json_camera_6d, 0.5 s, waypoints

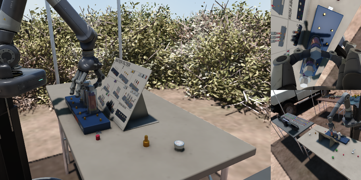R -236 -7 1141, 1 95 31, -74 22 -63, 25, tips 0 -26 157, 30 95 176, 0 23 159, -30 95 176. Base. Camera 518, -2 -95 -31
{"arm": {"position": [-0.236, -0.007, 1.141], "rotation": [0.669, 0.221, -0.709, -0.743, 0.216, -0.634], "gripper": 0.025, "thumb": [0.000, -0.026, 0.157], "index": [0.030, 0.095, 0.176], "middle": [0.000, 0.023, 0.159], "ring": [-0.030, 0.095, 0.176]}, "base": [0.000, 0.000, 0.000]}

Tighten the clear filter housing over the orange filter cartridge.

{"arm": {"position": [-0.238, -0.007, 1.143], "rotation": [0.197, 0.303, -0.933, -0.980, 0.074, -0.183], "gripper": 0.010, "thumb": [0.000, -0.010, 0.149], "index": [0.030, 0.095, 0.176], "middle": [0.000, -0.006, 0.142], "ring": [-0.030, 0.094, 0.176]}, "base": [0.000, 0.000, 0.000]}
